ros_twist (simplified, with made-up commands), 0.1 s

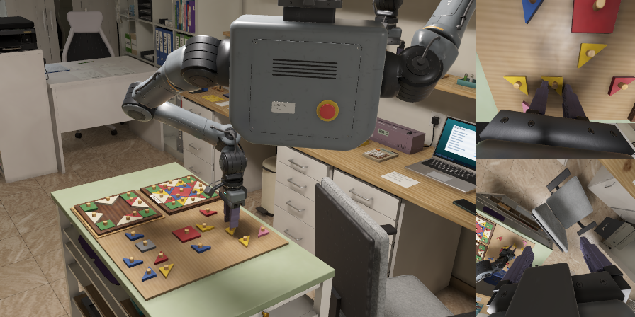R 496 -219 531, 0 0 -100, 0 -100 0, 94. L 259 211 50, 0 1 -100, 81 58 0, 30. Base. Camera -1138 -34 866, 91 15 -39, 17 -99 2

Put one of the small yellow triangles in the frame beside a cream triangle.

right_twist: {linear: {x: 0.000, y: 0.000, z: 0.000}, angular: {x: 0.00, y: 0.00, z: 0.00}}
right_gripper: {position: 0.094}
left_twist: {linear: {x: -0.002, y: 0.004, z: -0.024}, angular: {x: 0.00, y: 0.00, z: 0.00}}
left_gripper: {position: 0.000}
cmd_vel: {linear: {x: 0.000, y: 0.000}, angular: {z: 0.00}}
